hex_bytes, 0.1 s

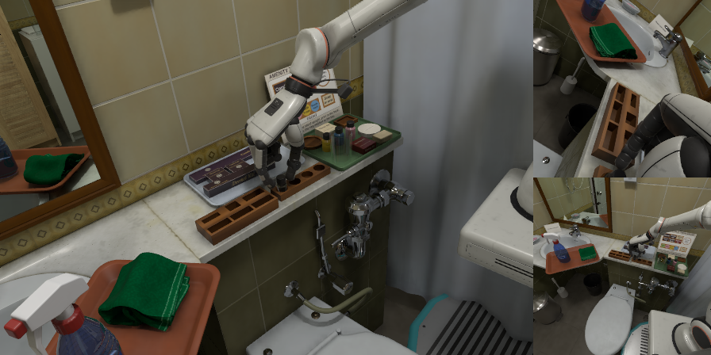R -30 526 793, 1 100 1, -88 1 -47, 14, tips 21 41 176, 21 91 178, 9 62 93, -14 59 83, -31 58 75. Base. Camera 577, -6 55 83, 99 12 0

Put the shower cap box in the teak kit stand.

8007FF7D5800800800E528008008008008008007FA7FC82C80180281E800800800800800800
